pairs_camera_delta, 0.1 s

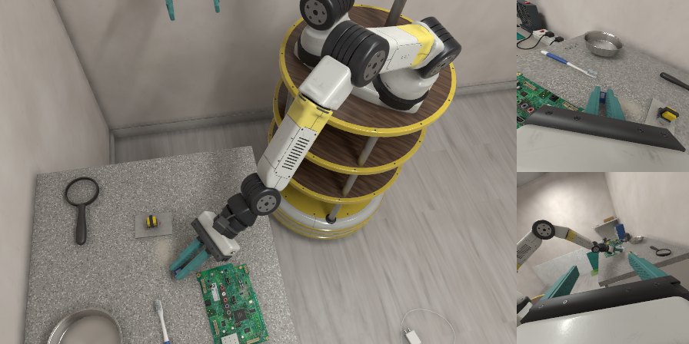R -171 -432 1073, 18 88 -43, -98 19 -3, 110. L -182 226 928, -72 68 15, -60 -71 38, 14. Camera 953, 6 -51 -86

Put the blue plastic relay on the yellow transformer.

R: position x=+0 y=+0 z=+0 rotation rx=+0.0 ry=-0.1 rz=+0.0 | L: position x=-5 y=-23 z=-17 rotation rx=-0.3 ry=+1.9 rz=+3.1 grip=-5
